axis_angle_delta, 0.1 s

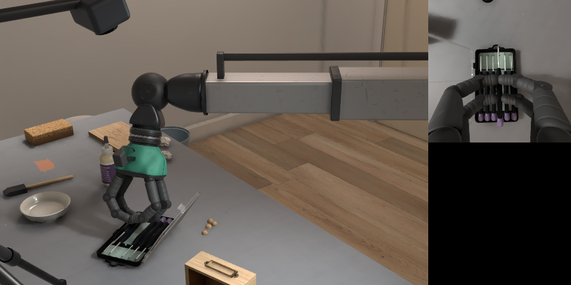R 983 166 35, 10 41 -91, 97 -23 1, 0, tips 18 -8 130, 18 5 130, -18 10 130, -18 -11 131. Camera 656 1079 640, 16 -89 -42, -99 -17 -3

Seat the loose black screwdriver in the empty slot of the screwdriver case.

position: 0.0 0.0 -0.2; thumb: 0.0 0.1 -0.1; index: 0.0 -0.2 -0.2; middle: 0.0 -0.3 -0.1; ring: 0.0 0.3 -0.1
